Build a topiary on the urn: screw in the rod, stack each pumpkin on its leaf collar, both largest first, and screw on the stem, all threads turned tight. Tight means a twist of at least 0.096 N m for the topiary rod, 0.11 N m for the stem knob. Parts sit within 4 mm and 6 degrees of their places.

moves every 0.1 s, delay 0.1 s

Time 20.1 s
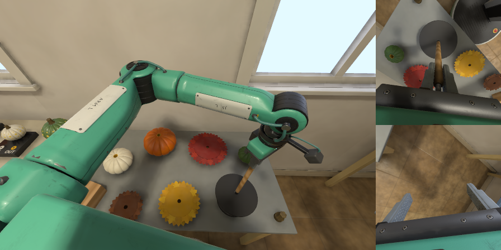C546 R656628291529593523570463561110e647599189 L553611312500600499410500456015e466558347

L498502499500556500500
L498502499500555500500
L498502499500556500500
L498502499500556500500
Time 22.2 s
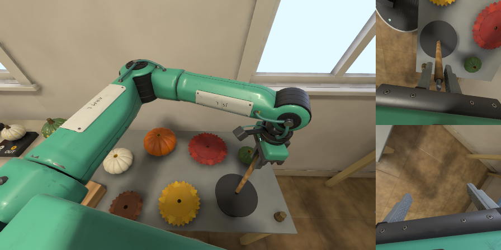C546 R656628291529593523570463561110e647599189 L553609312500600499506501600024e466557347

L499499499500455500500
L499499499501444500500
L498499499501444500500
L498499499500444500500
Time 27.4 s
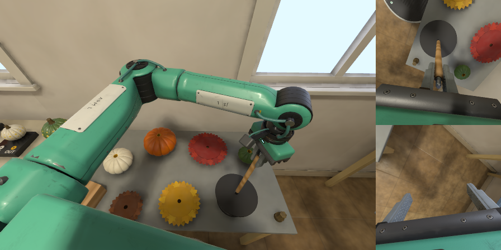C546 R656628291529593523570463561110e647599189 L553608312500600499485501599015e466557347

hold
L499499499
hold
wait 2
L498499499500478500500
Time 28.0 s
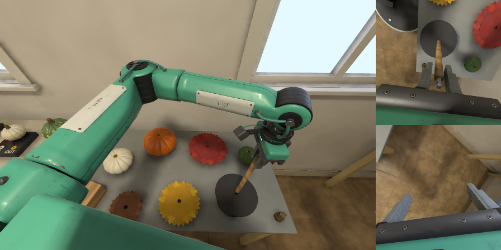C546 R656628291529593523570463561110e647599189 L553608312500600499506501600024e466557347

L498499499500455500500
L498499499501443500500
L499499500501443500500
L499499499500444500500
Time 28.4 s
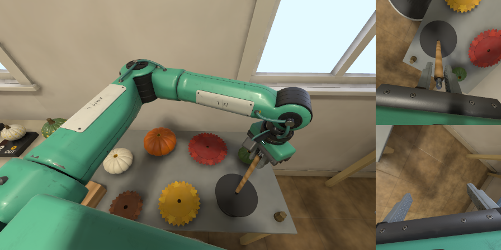C546 R656628291529593523570463561110e647599189 L553608312499600499456500590024e467557347

L499499499500443499500
L499499499500443499500
L499499499500442500500
L498499499500444500500
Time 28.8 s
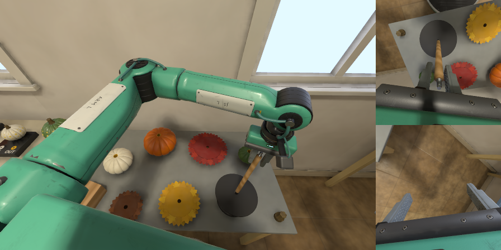C546 R656628291529593523570463561110e647599189 L553608312500600499404500529024e466556347

L499499499500444500500
L499499500500443499500
L499499500500443500500
L498499499500443500500
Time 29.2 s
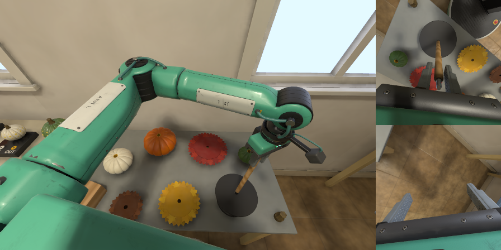C546 R656628291529593523570463561110e647599189 L553608312500600499413499451024e466555347

L499499499500444500500
L499500499500443500500
L499500499500444500500
L498499499501444500500
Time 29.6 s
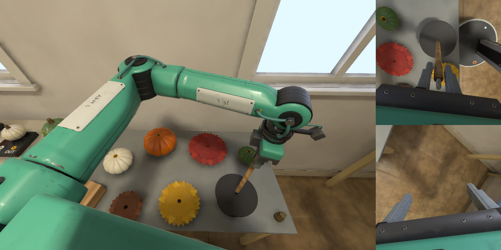C546 R656628291529593523570463561110e647599189 L553608312500600498477498403024e466554347

L498498499501443500500
L499499499500443500500
L499499499500443499500
L499499500500444500500
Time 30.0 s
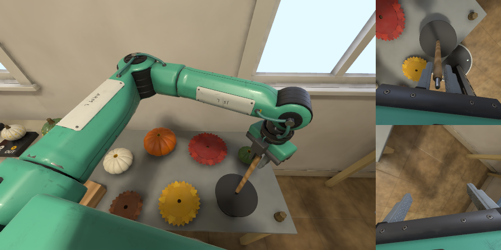C546 R656628291529593523570463561110e647599189 L553608312500600499555499417024e466552347

L499499500500446500500
L499499499500465500500
hold
hold
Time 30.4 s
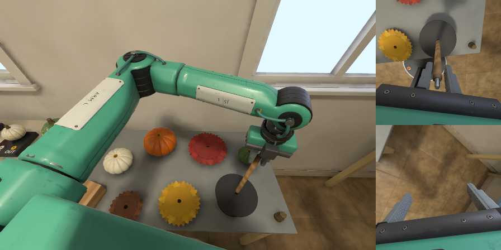C546 R656628291529593523570463561110e647599189 L553608312500600499596499471024e466551347

L498500499500500500488
hold
hold
L500499499500500500495
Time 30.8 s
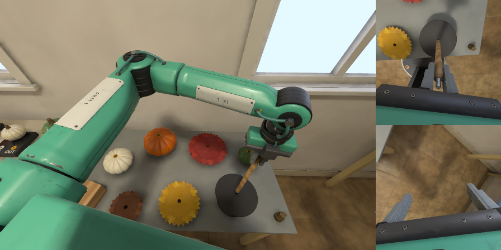C546 R656628291529593523570463561110e647599189 L553608312500600499596500473015e466551347

L500499499500504500500
L500499499500523499500
L500499499500544499500
L500499499500555499500
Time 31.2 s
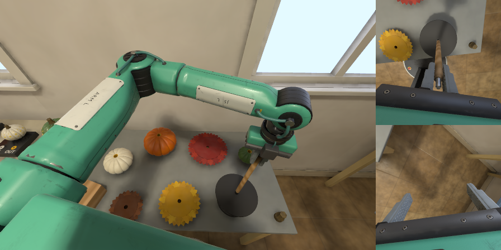C546 R656628291529593523570463561110e647599189 L553608312500600499592500461015e466551347

L500499499500557499500
L500499499500557499500
L500499499500557499500
L500499499500557499500
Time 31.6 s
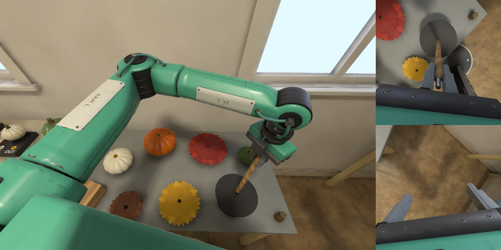C546 R656628291529593523570463561110e647599189 L553608312500600499537499407015e467553347

L500499499500558499500
L500499499500558500500
L500499499500557500500
L500499499500558500500
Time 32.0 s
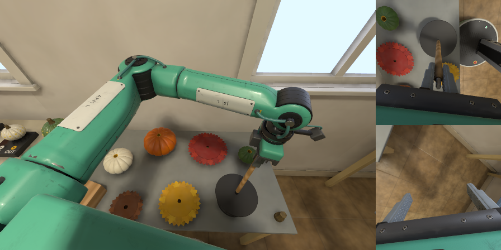C546 R656628291529593523570463561110e647599189 L553608312500600499458499409015e467554347

L500499499500558500500
L500499499500558500500
L499499499500558500500
L499499499500558500500
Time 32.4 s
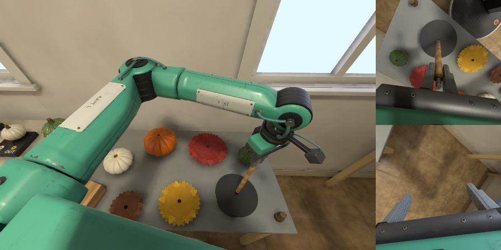C546 R656628291529593523570463561110e647599189 L553609312500600499405500469015e467555347

L499499499500557500500
L499499499500557500500
L499499499500558500500
L499499499500557500500
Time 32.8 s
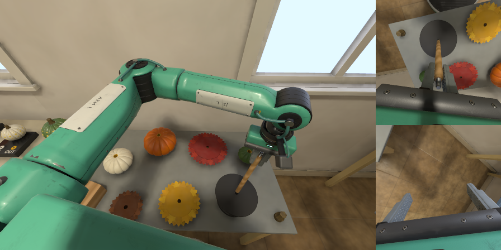C546 R656628291529593523570463561110e647599189 L553609312500600499413500549015e466556347

L499499499500557500500
L499499499500556500500
L499499499500553500510
L499499499500534500509
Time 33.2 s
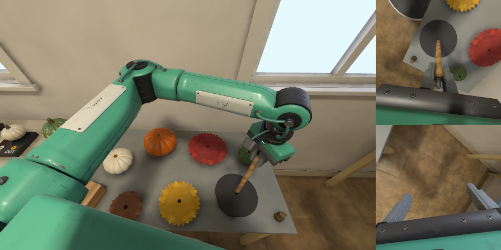C546 R656628291529593523570463561110e647599189 L553609312500600499476501597015e466557347

hold
L499499499500502500500
hold
hold
hold
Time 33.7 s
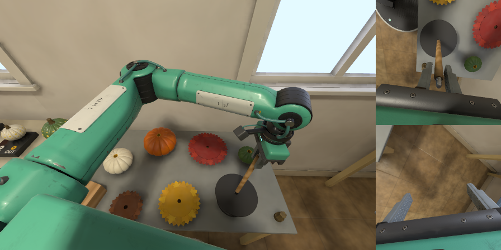C546 R656628291529593523570463561110e647599189 L553608312500600499506501600024e467557347

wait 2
L498499499500477500500
L498499499500455500500
L499499500500444500500
L499499500500443500500
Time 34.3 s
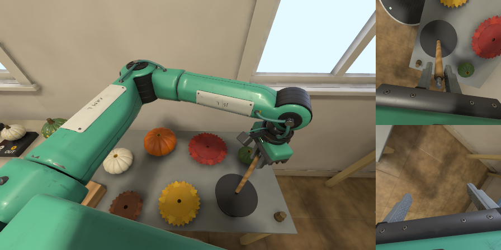C546 R656628291529593523570463561110e647599189 L553608312500600499476501597024e466557347

L499499499500443500500
L499499499500444500500
L499499499500443500500
L498499499500443500500
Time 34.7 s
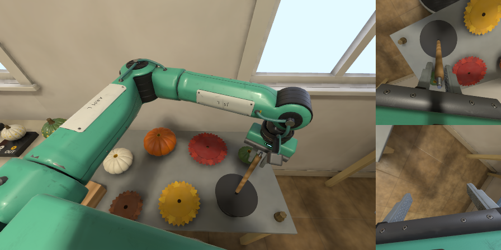C546 R656628291529593523570463561110e647599189 L553608312500600499413500549024e467556347

L498499499500443500500
L499499499500443500500
L499500499500443500500
L499500499500444500500
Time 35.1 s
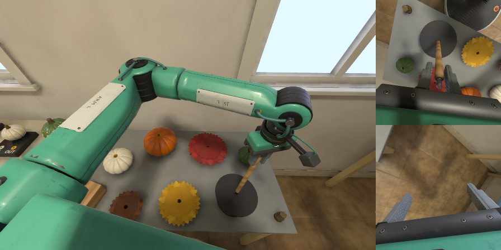C546 R656628291529593523570463561110e647599189 L553608312500600499405499469024e466555347

L499499499500443500500
L499499499501443500500
L498499499501444500500
L498499499500444500500
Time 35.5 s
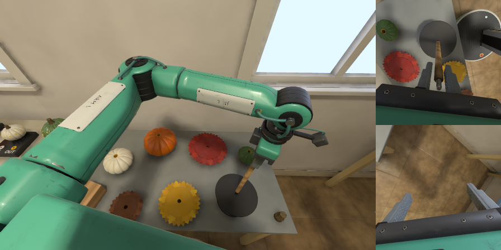C546 R656628291529593523570463561110e647599189 L553609312500600499458499409024e467554347

L499499500500443499500
L499499500500443500500
L499499499500443500500
L499499499500447500500
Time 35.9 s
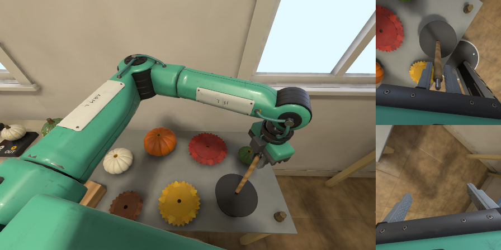C546 R656628291529593523570463561110e647599189 L553609312500600499537499407024e466553347

L499499499500466500500
L498499499500486500500
hold
L499499499500500500488
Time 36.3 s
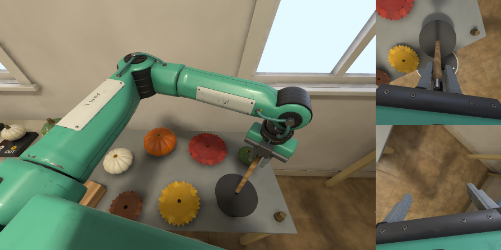C546 R656628291529593523570463561110e647599189 L553609312500600499578499437024e466552347

L499499499
hold
L500499498500501500495
L500499498500504499500
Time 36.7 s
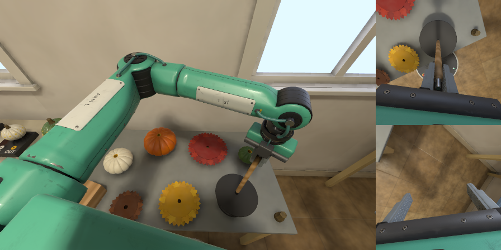C546 R656628291529593523570463561110e647599189 L553609312500600499578499437015e467552347

L500499498500523499500
L500499499500543499500
L499499499500555499500
L499499499500557499500
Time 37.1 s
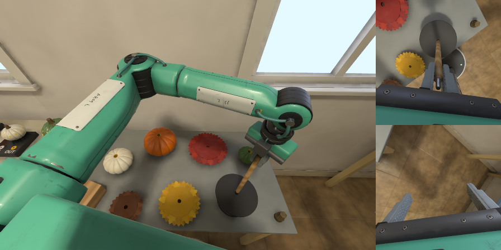C546 R656628291529593523570463561110e647599189 L553609312500600499555499416015e467553347

L499499499500558500500
L499499499500556500500
L499499499500556500500
L499499499500557500500
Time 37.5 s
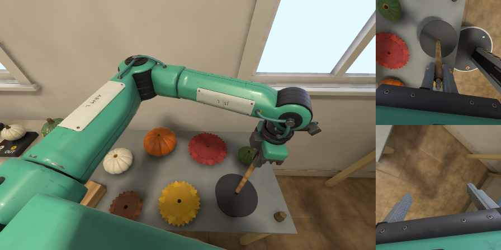C546 R656628291529593523570463561110e647599189 L553609312500600499476499403015e467554347

L499499499500557500500
L499499500500556500500
L500499500500556500500
L500499500500557500500
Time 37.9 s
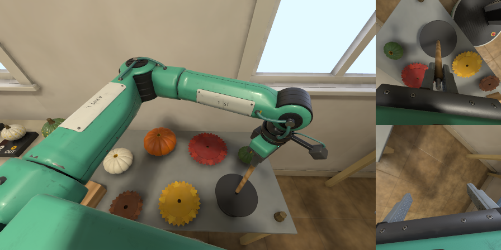C546 R656628291529593523570463561110e647599189 L553609312500600499413499451015e467555347

L500499500500557500500
L500499500500557500500
L500499500500556500500
L500499500500556500500
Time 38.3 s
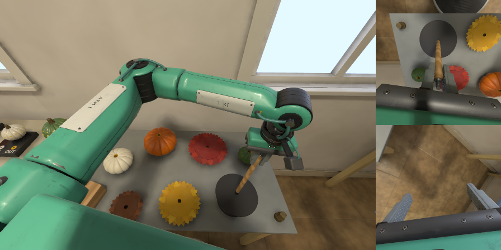C546 R656628291529593523570463561110e647599189 L553609312500600499405500530015e467556347

L500499500500557500500
L501499500500557500500
L501499500500557500500
L501499500500552500510
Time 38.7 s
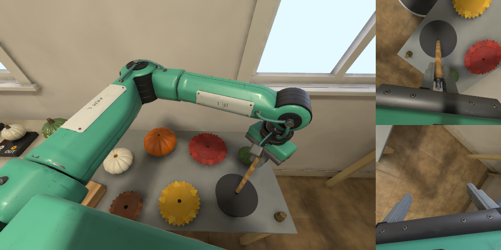C546 R656628291529593523570463561110e647599189 L553609312500600499457501590015e467557347

L500499499500534500509
L499500499500514500500
hold
hold
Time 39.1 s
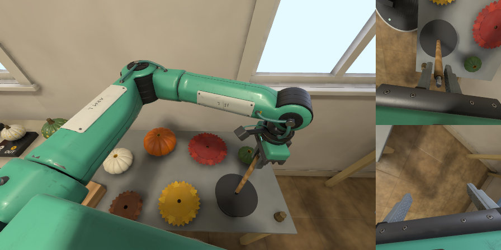C546 R656628291529593523570463561110e647599189 L553609312500600499506501600024e467557347

hold
L499499499
hold
hold
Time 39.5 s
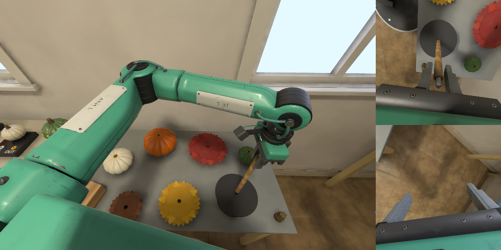C546 R656628291529593523570463561110e647599189 L553609312500600499506501600024e467557347

L498499499500477500500
L498499499500455500500
L499499499500445500500
L499499499500443500500
